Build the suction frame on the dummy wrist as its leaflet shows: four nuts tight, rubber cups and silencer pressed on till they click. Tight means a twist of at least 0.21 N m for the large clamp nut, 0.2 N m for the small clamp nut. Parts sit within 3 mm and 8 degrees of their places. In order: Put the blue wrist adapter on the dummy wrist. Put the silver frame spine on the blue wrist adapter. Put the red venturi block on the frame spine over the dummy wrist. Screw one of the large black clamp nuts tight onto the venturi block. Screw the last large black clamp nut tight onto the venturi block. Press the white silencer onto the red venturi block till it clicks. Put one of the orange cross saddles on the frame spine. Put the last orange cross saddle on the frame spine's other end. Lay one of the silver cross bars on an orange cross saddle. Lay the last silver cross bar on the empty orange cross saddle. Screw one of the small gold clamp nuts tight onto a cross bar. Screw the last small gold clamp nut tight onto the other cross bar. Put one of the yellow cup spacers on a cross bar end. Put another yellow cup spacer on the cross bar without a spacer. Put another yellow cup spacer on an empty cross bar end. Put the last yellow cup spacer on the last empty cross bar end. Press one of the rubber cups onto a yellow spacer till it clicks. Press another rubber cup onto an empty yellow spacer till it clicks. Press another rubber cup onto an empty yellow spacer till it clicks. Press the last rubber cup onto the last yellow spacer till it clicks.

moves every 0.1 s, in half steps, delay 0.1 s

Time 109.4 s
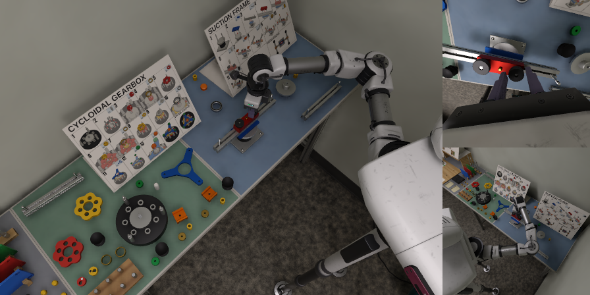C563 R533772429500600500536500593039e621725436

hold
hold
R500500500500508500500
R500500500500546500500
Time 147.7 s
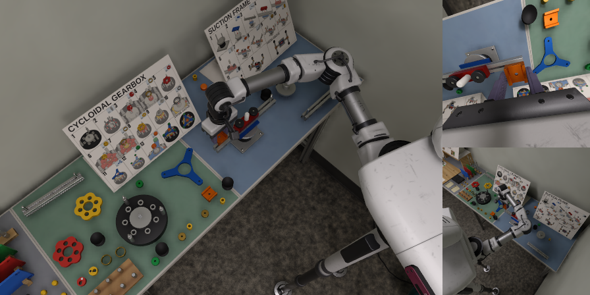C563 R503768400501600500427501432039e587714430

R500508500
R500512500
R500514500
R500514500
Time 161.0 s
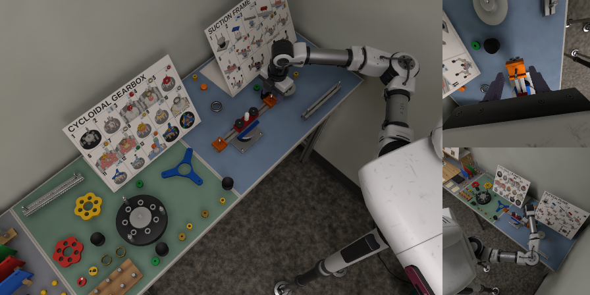C563 R551770445499600500569501428052e640718432

R571448520
R592490527e574510475
R598520528500500498500
R600538530
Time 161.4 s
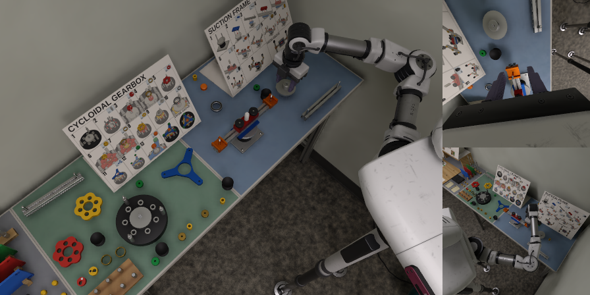C563 R565762449499600500569501428042e654718427

R600538528
R600538528
R600540528500502498500
R594546527
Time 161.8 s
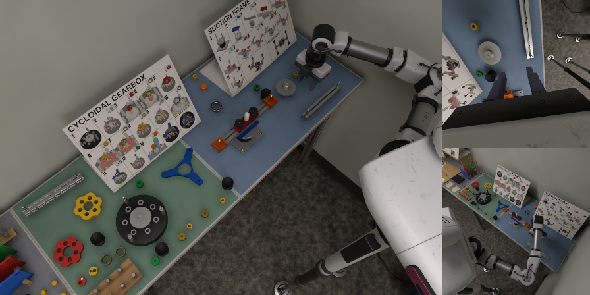C563 R586770455499600500569500428042e670723418

R586552526
R567558520
R546564513
R525566507
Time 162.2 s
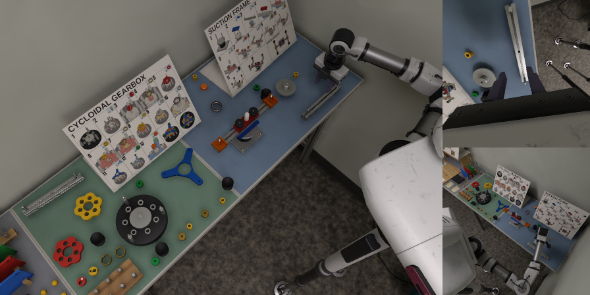C563 R603781460500600500568500427042e678729411

R515568504
R506562503
R502552500
R500530500e500522498
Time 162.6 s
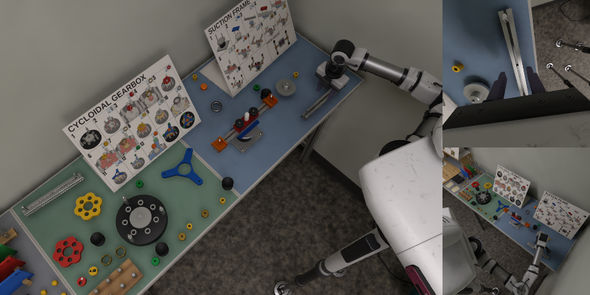C563 R605795461500600500568500427042e679735410

hold
R500500500
hold
R500502500
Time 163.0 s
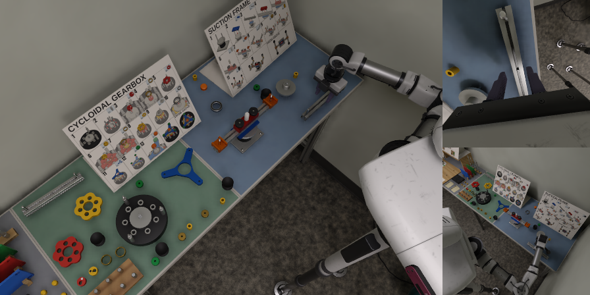C563 R605797460500600500568500427042e679737410

R502516500
R504530498500502502500
R504536498
R504532498
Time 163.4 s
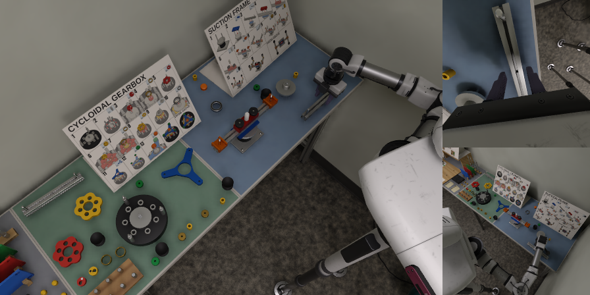C563 R606802460499600500568500426042e680740409

R504520498
hold
hold
R498500500500500500460
R498500500500500500460
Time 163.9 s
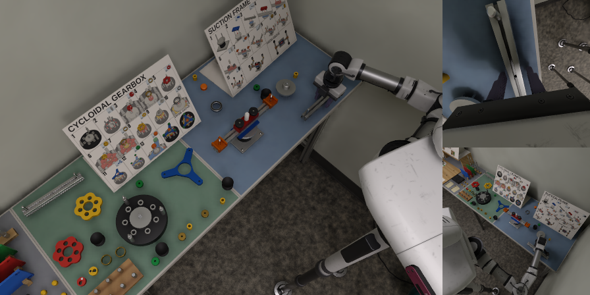C563 R606805460499600500568500426042e680741408

R500500500500500500460
hold
R500500500500500500467
hold
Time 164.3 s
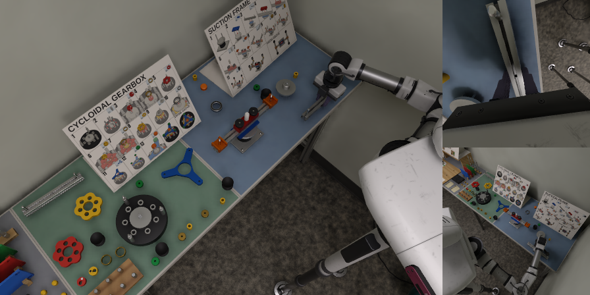C563 R606805460500600500568500426025e680741408

hold
hold
R498472500500502500500
R492446503502506500500
R477432507502518500500
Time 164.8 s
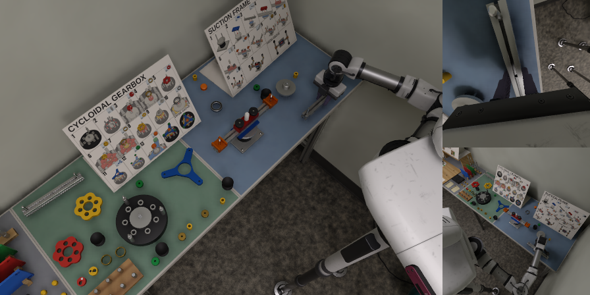C563 R605798460500600501565501424025e680738409

R461436509500532500500
R453442512498538500500
R451448514500540500500
R451450514500540500500
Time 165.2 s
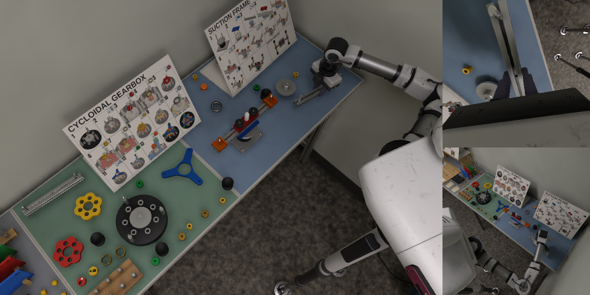C563 R597787462500600500545500411025e673732415

R451450512500540500500
R451450512500538500500e463482531
R451450512500538500500
R451450512500538502500
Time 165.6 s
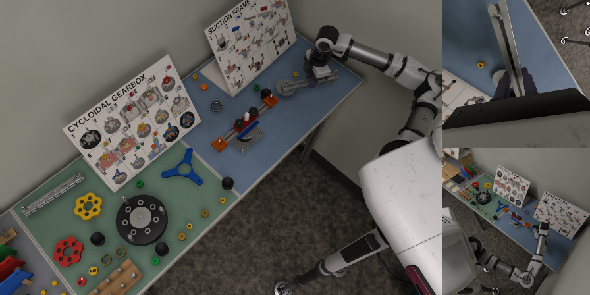C563 R587777465500600500519500402025e665728422

R453450512502540502500
R453452510502540500500
R453452508500540500500
R454454506500538500500
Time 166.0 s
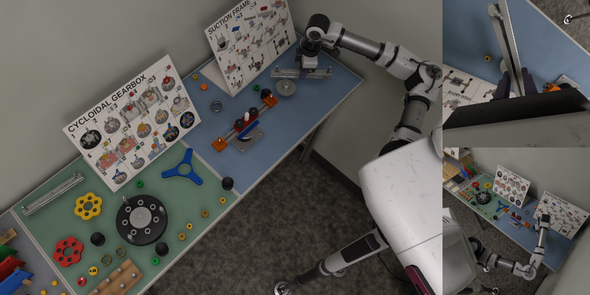C563 R577767467500600501490501401025e656721426

R456456501500538500500
R458458499500538502500
R457460495500538502500
R460464487500540500500
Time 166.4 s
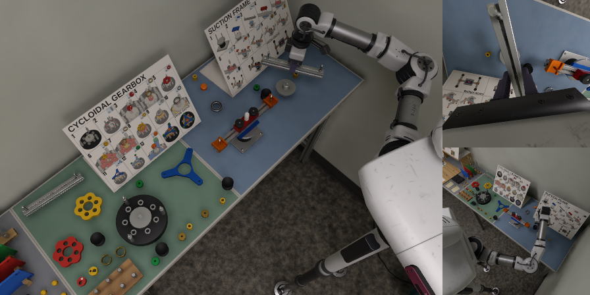C563 R568759467499600501463500407025e648716429

R463470478500540500500
R469480463500538500500
R476490451500538500500
R482504448500534500500
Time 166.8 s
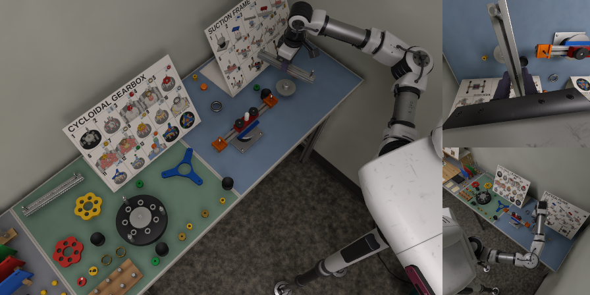C563 R561755460500600501438501421025e644712430

R486518453500528500500
R492532469498518500500
R496538484498510502500
R500528496
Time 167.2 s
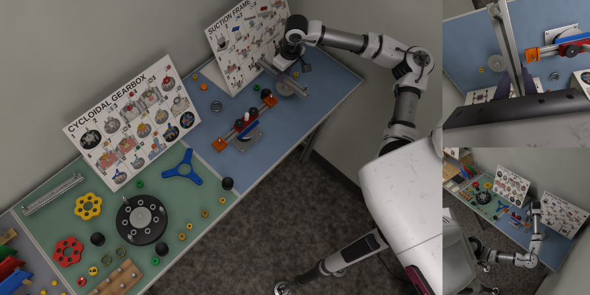C563 R559760453499600501427500431025e645713430

R500510498500500500500
hold
hold
R491504489
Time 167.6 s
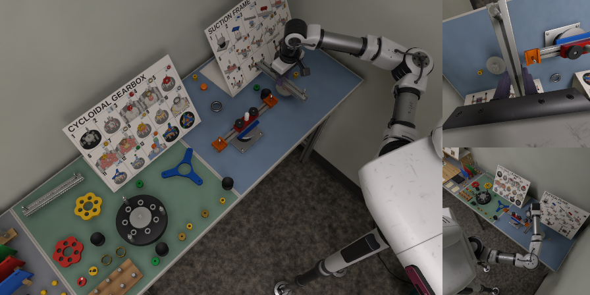C563 R559762453499600501427500431025e645714430

R479510478e489510505
R470516469
R470516469
R473512473
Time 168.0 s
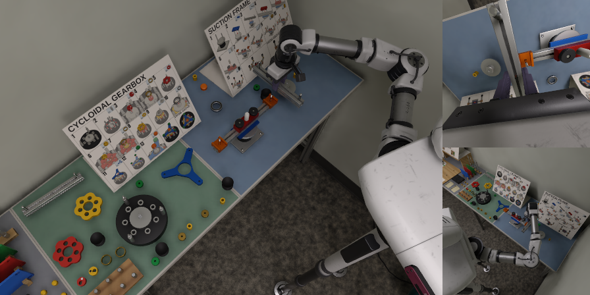C563 R554765448500600501427500431025e642716431

R477510477
R486506486500500502500
hold
hold
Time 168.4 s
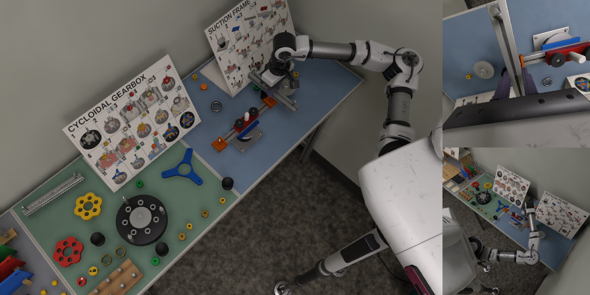C563 R550767445499600501427500431025e640716432

hold
R500504500
R500510500
R500514500
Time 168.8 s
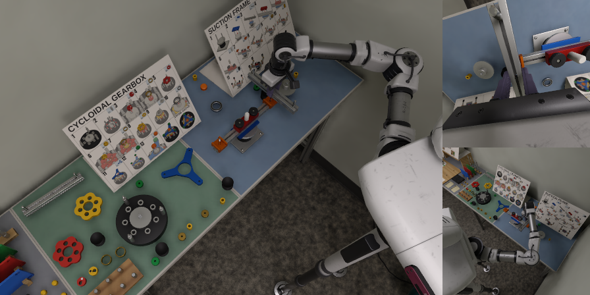C563 R550768445499600501427500431025e640717432

R500514500
hold
R500502500500498500500
hold
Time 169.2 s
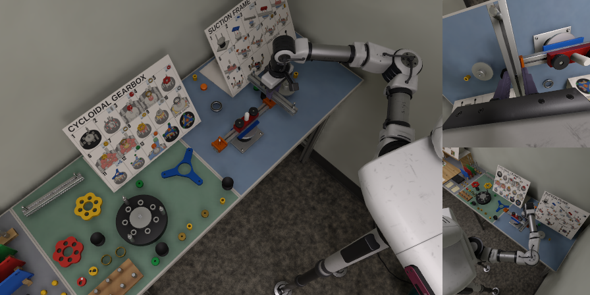C563 R550770445499600501428500431025e640718432

hold
R500518500
R500536500
R500540498
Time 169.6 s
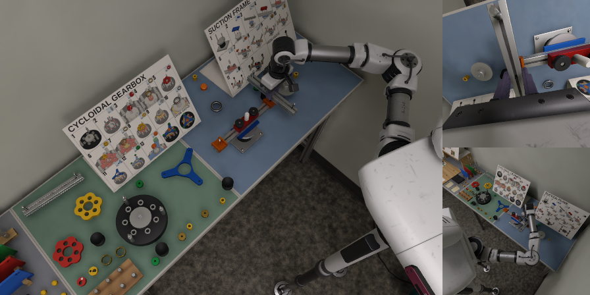C563 R550773445499600501428500431025e640720432

R500530500
R500516500
hold
hold
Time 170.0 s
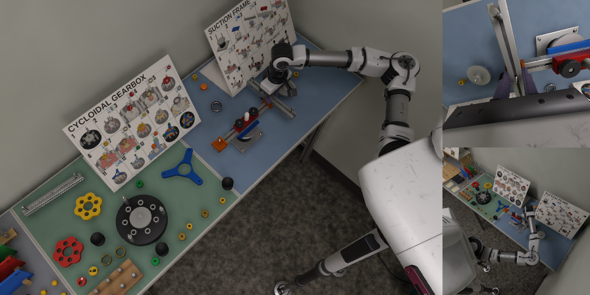C563 R550777445499600501428500431025e640721432

R500500500
R500500502500502500510
R500498502500502500508
hold
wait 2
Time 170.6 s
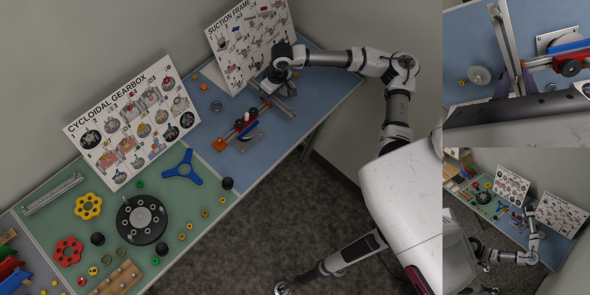C563 R550777445499600501427500431032e640721432

hold
R500502500500500500504
hold
hold
hold
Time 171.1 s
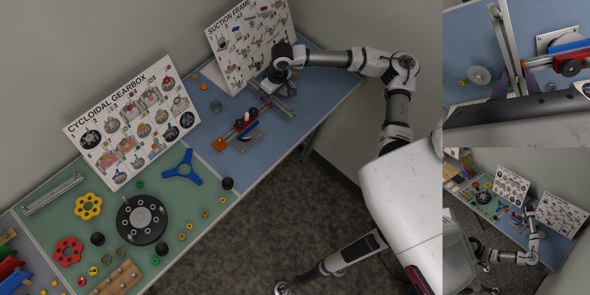C563 R550777445499600501427500431037e640721432

hold
hold
R500474500
R500444500
R502418500
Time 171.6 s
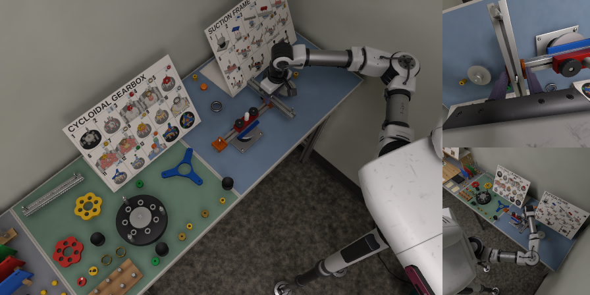C563 R550774445499600501427500431037e640719432

R502410500
R500422500
R500442500e490480499
R500468500e494492501
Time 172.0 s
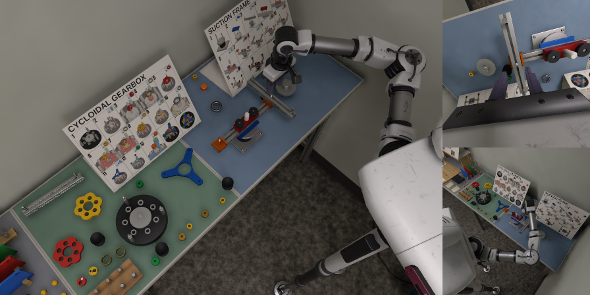C563 R551757445499600501427500431037e639711431

hold
hold
hold
B500501501
B501504503
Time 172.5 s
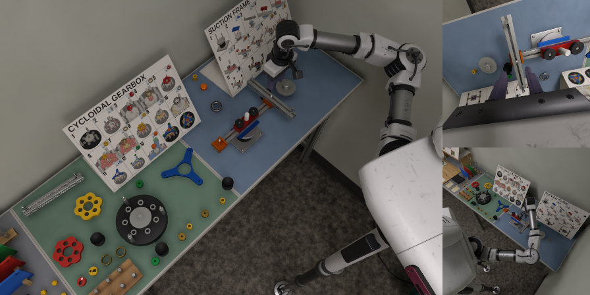C563 R551755445499600501427500431037e639711431

B502510507
B503515510
B504520514
B506525517
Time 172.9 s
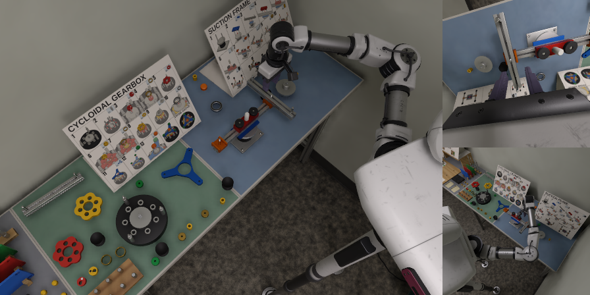C563 R543755442499600501429500430037e629711430

B507530521
B507533523
B507536526
B508539527
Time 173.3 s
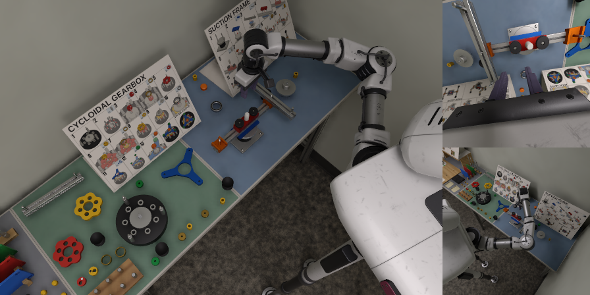C563 R518755432499600500434500425037e607711426

B508542529
B508544530
B509545532
B509545532
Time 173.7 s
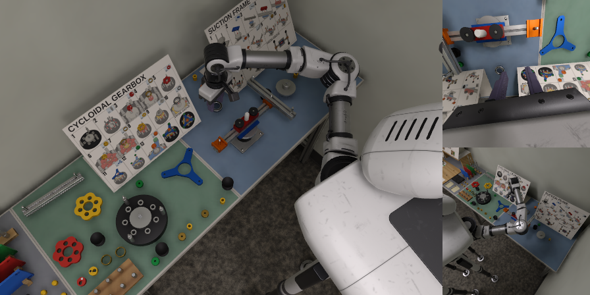C563 R492755419499600500440500420037e577711419

B509545532
B509545531
B509543530
B508541529
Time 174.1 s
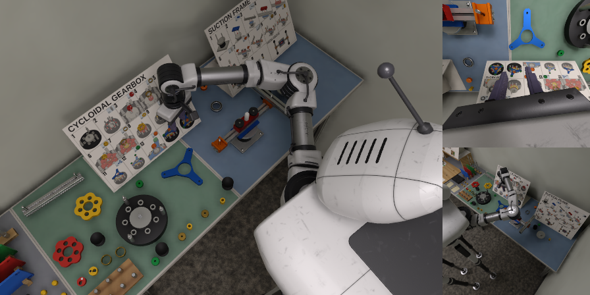C563 R459755399499600500448500414037e547711409

B507539527
B507536525
B507532522
B506527520
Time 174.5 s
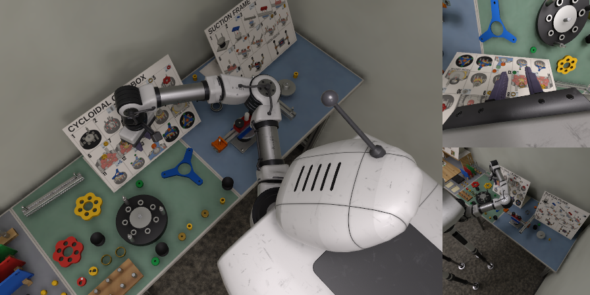C563 R436755382499600500455500411037e524711399

B505523516
B504518513
B503514509
B502509506
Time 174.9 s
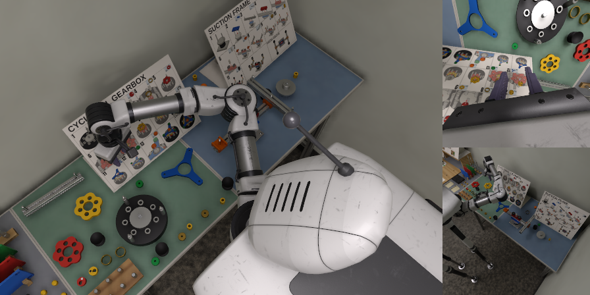C563 R425755373499600500458500409037e511711393

hold
hold
hold
hold
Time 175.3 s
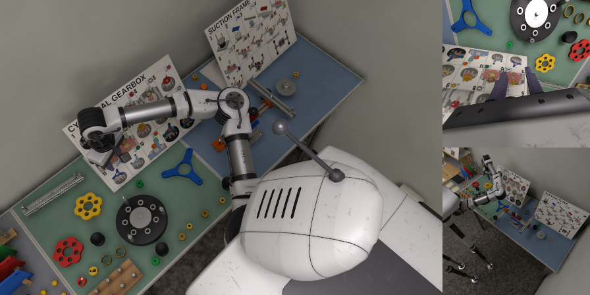C563 R423755371499600500459500409037e510711392

hold
R482500486500492500500
R464502470500482500500
R445506458500472500500
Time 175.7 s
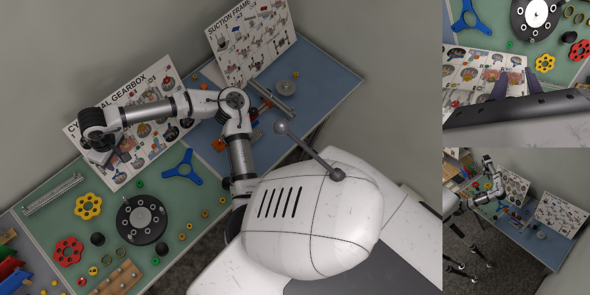C563 R421755370499600500462500407037e506711391

R434510456500466500505
R429516460500464500500
R427522466502464500500
R424530475502464500500
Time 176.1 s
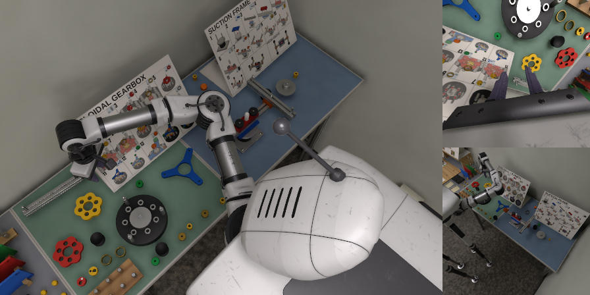C563 R407757361499600500485500401037e491712387

R425534483500464500500
R424540491500462500500
R425544495500462502500
R424550501500464502500
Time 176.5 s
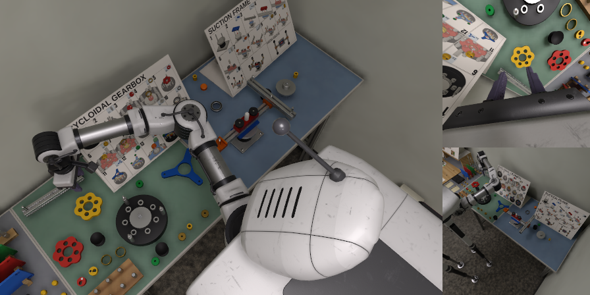C563 R392765358500600500512500401042e476717381

R424554507500464502500
R425556513500464502500
R425558513500462500500
R423558515502462500500
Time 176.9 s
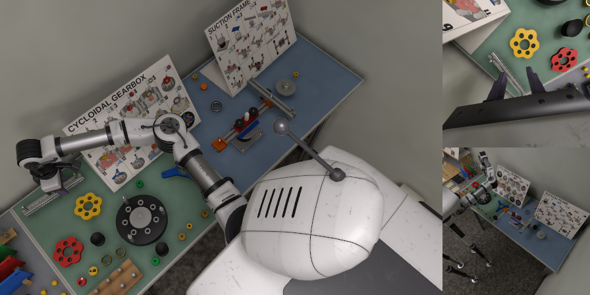C563 R376776360500600500537500407042e463723373

R425560513502464502500
R435562514500470502500
R449562510500476502500
R467558508500484502500
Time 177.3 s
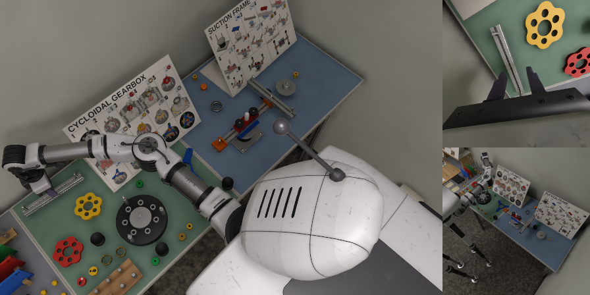C563 R362789362501600500558499419042e451730361

R484548504
R496528502
R500512502
hold
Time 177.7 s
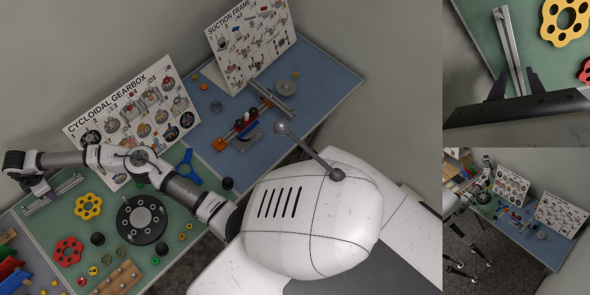C563 R359797363500600500562500422042e449733358

hold
R500514502
R500528504
R500536504502502500500
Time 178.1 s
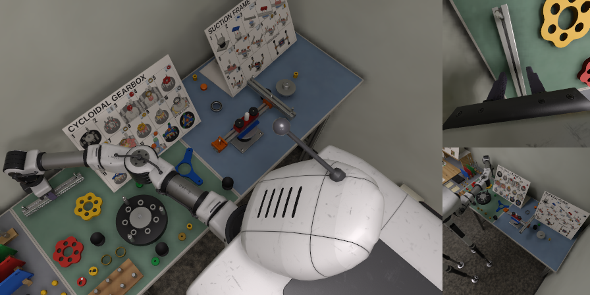C563 R359799363500600500562500422042e449734358

R500530502
R500518500
hold
R500500500
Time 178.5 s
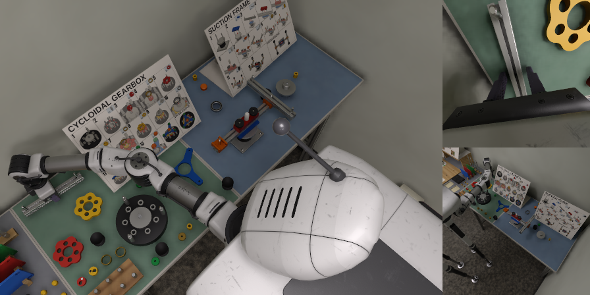C563 R360804364500600501562501421042e449736358

R500500500500500500460
R500500500500500500460
R500500500500500500460
R500500500500500500464
hold
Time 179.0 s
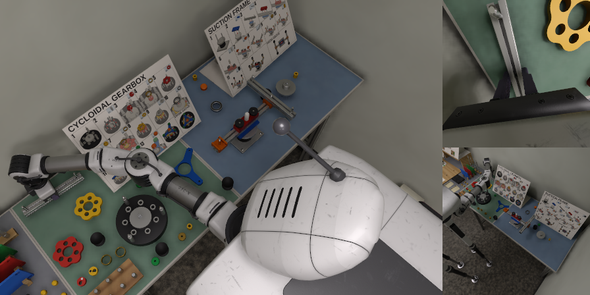C563 R360804364500600501562501421025e449736358

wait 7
R502500502
hold
hold
hold
R500472500
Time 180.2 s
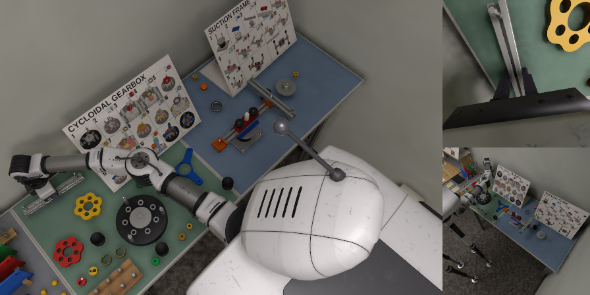C563 R360804364500600501562501421025e449736358

R500442500
R500408500
R502392500
R504384498500502500500
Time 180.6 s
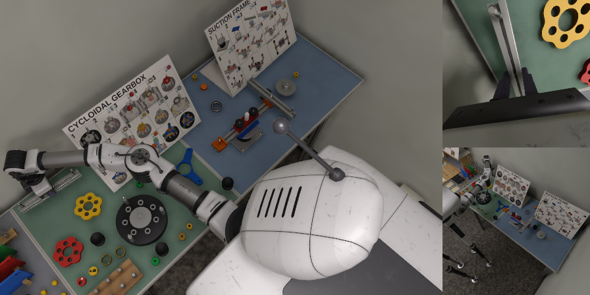C563 R360791364500600501562501421025e450728360

R510384497
R521388493500506500500
R531390490500510500500
R547398486498514500500
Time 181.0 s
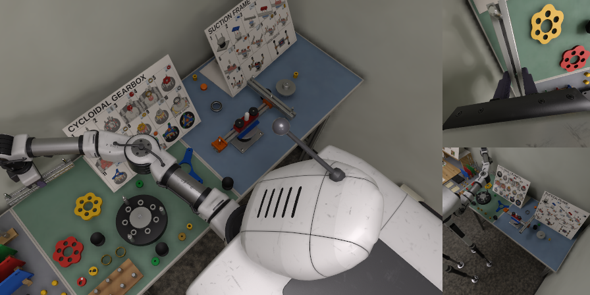C563 R363768363499600501559501419025e454716362

R562406482498516498500
R580426478500522498500e563468551
R594444475500526498500
R603466471500530500500
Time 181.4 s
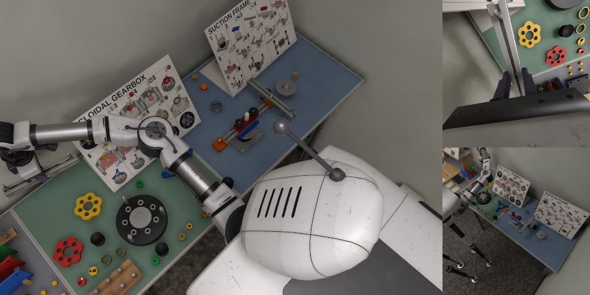C563 R376750359499600501548501412025e466709373

R610482473498532500500
R614496476498532498500
R615500482498534498500
R616504492500534498500
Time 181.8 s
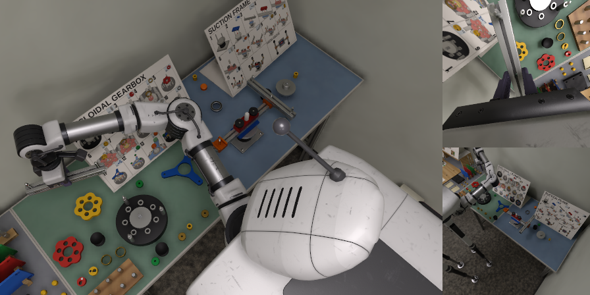C563 R399747354499600501527501404025e484706383

R615504502500536498500
R614504512498536498500
R614504523498536500500
R611506531498534500500
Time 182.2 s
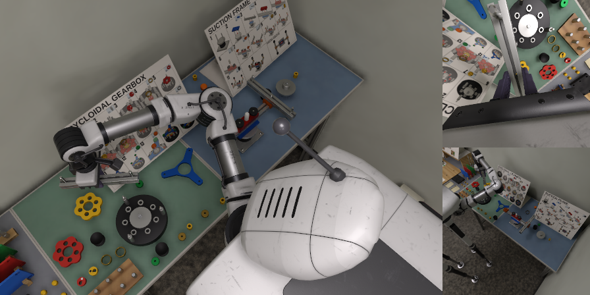C563 R422747354500600501502501400025e506706390

R608508539498534498500
R604508548498534498500e623496501
R603508554500534500500e630486488
R600508558500532500500e627490481
